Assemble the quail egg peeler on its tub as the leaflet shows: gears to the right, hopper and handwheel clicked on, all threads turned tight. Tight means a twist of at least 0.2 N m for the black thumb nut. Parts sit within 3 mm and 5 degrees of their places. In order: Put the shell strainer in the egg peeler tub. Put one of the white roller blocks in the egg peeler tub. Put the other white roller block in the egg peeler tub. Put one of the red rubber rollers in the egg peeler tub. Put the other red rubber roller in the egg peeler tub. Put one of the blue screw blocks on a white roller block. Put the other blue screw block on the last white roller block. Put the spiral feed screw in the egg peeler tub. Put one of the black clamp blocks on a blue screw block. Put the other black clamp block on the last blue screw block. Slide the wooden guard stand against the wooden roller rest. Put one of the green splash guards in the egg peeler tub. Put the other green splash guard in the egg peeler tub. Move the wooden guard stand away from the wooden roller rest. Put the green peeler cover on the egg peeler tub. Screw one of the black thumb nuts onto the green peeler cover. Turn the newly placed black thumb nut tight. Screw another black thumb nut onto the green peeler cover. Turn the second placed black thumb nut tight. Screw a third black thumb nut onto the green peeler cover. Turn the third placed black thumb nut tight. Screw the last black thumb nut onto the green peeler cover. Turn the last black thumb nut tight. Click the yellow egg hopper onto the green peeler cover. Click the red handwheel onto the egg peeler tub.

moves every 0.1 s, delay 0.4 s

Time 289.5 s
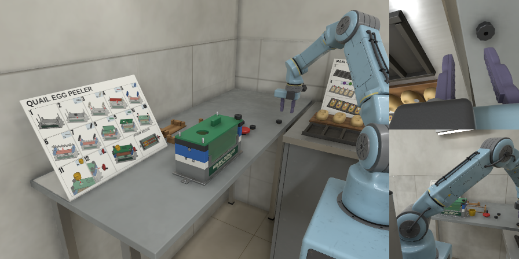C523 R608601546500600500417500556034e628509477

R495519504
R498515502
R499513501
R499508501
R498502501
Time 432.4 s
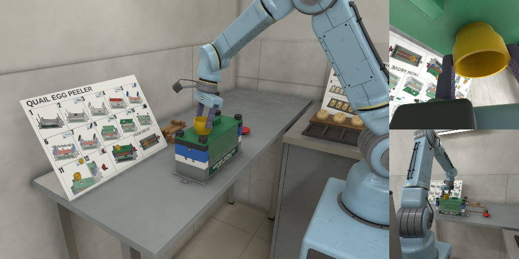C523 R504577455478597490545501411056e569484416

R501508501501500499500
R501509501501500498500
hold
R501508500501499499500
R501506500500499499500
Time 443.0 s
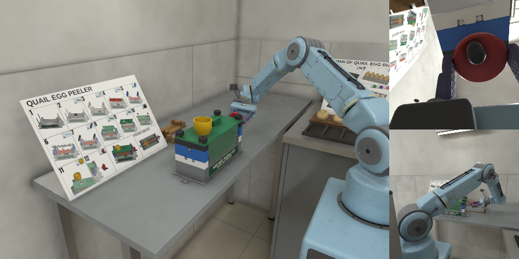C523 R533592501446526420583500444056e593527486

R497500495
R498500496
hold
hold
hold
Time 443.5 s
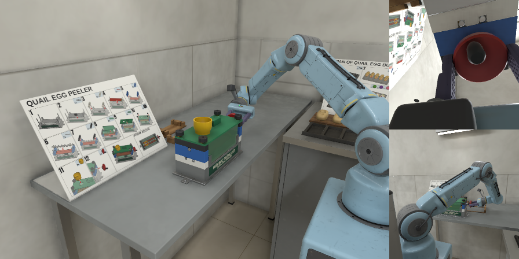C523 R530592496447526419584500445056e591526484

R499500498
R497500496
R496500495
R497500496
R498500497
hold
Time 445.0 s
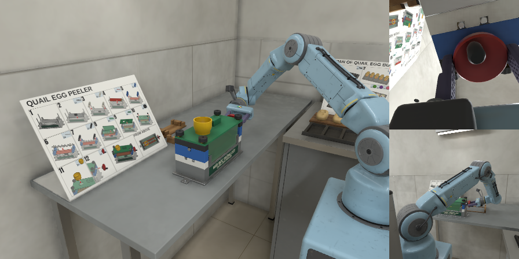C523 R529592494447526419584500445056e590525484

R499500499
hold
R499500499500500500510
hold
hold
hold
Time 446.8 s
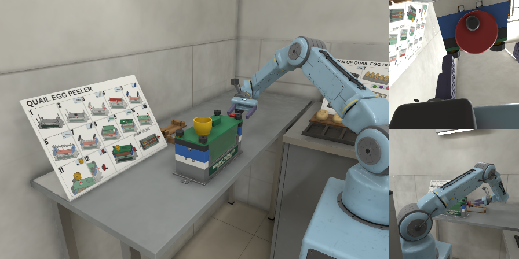C523 R535586506447526419584500445066e596527487

R501490503
hold
hold
hold
hold
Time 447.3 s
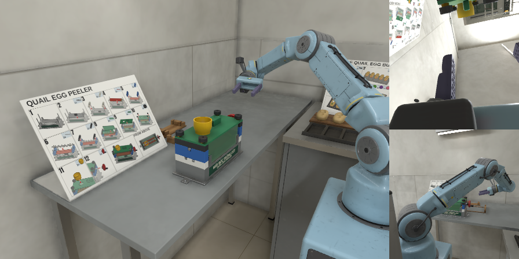C523 R540567512447526419584500445066e601523485

hold
hold
hold
hold
hold
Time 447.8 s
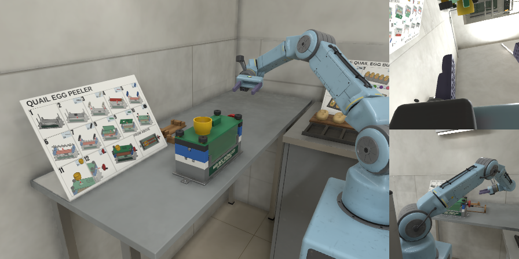C523 R540566513447526419584500445066e601523485

hold
hold
hold
hold
hold
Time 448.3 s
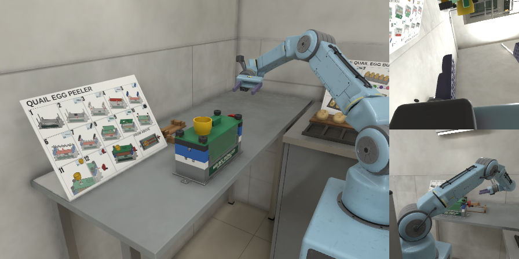C523 R540566513447526419584500445066e601523485

done
